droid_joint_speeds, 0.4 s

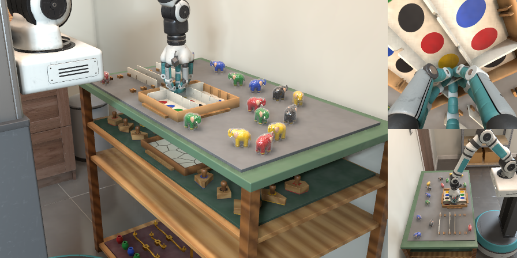R joints -12 34 118 2 26 -79, 511 103 44, 3 2 -100, 0 100 2, 10, tips 0 -10 145, 11 -3 147, 7 13 147, -7 12 147, -10 -2 147. Torso joints 679. Base. Camera -309 -1164 522, 53 76 -38, 82 -57 0

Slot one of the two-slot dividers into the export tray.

[0.00, 0.00, 0.00, 0.00, 0.00, 0.00, 0.81, 0.000, -0.035, 0.004, 0.035, -0.013, 0.005, 0.016, 0.021, 0.005, -0.016, 0.024, 0.005, -0.041, -0.018, 0.003, 0.000, 0.000, 0.000, 0.000]
